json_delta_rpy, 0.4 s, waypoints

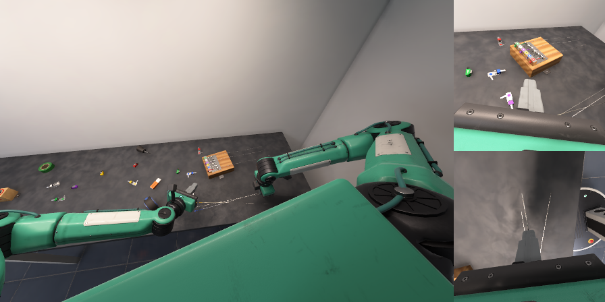R 337 -295 66, -1 -8 -100, -99 14 0, 0. L 460 -7 114, 65 -60 -47, -68 -73 0, 0. Base. Head -22 51. Camera 125 -30 754, 57 -23 -78, -38 -93 0

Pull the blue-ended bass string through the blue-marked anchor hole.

{"right": {"position": {"x": 15.6, "y": -12.1, "z": 134.1}, "rotation": {"roll": -0.3, "pitch": 0.1, "yaw": 0.0}}, "left": {"position": {"x": -0.2, "y": 0.1, "z": 0.0}}}
